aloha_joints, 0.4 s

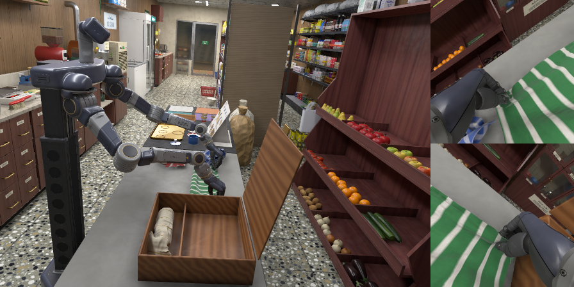R joints 25 57 -76 52 37 -50 34, 665 -172 30, -5 0 -100, 100 0 -5, 0, tips 15 39 125, 25 49 125, 3 47 125, -12 47 122, -28 49 109. L joints 32 58 -73 46 65 -44 4, 665 208 31, -8 -20 -98, -99 13 5, 0, tips 13 -43 125, 20 -52 126, 4 -50 127, -13 -47 122, -28 -49 109. Torso joints 630. Base. Camera 595 -1397 745, 4 94 -33, 100 -1 8
[0.561, 1.004, -1.273, 0.806, 1.133, -0.767, 0.074, 0.00, 0.013, -0.043, 0.125, 0.020, -0.052, 0.126, 0.004, -0.050, 0.127, -0.013, -0.047, 0.122, -0.028, -0.049, 0.109, 0.430, 1.000, -1.321, 0.904, 0.647, -0.877, 0.594, 0.00, 0.015, 0.039, 0.125, 0.025, 0.049, 0.125, 0.003, 0.047, 0.125, -0.012, 0.047, 0.122, -0.028, 0.049, 0.109, 0.630, 0.000, 0.000, 0.000]

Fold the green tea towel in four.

[0.560, 1.004, -1.273, 0.806, 1.133, -0.768, 0.074, 0.27, 0.015, -0.024, 0.124, 0.021, -0.069, 0.126, 0.004, -0.069, 0.125, -0.013, -0.066, 0.122, -0.029, -0.069, 0.110, 0.431, 1.000, -1.321, 0.904, 0.647, -0.878, 0.593, 0.24, 0.015, 0.025, 0.124, 0.022, 0.066, 0.126, 0.004, 0.066, 0.125, -0.012, 0.071, 0.123, -0.028, 0.071, 0.110, 0.630, 0.000, 0.000, 0.000]
